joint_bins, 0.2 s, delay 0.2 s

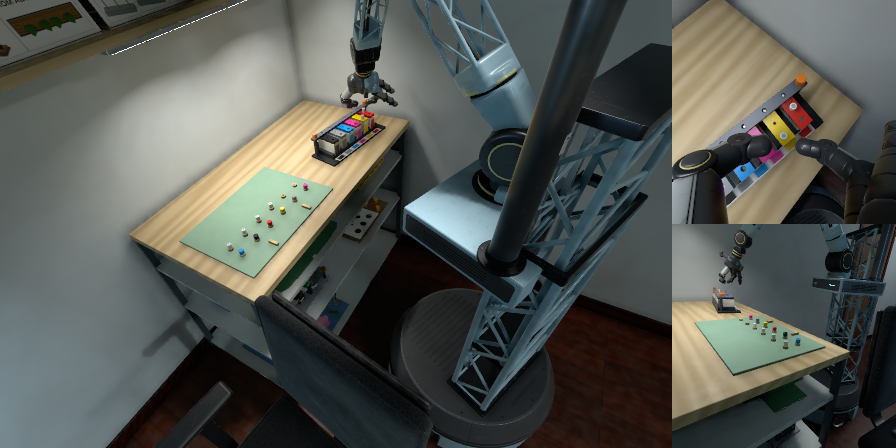R joints -17 35 -30 113 24 12 93, 767 -146 968, 40 -25 -88, -51 -86 1, 27, tips 0 -26 158, 30 125 157, 0 24 160, -30 125 157. Torso joints 516. Base. Camera -237 684 1606, 60 -38 -70, -61 -79 -9

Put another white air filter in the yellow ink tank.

143 134 139 108 122 164 104 45 128 128 128 128 128 128 128 128 128 128 128 128 128 128 128 128
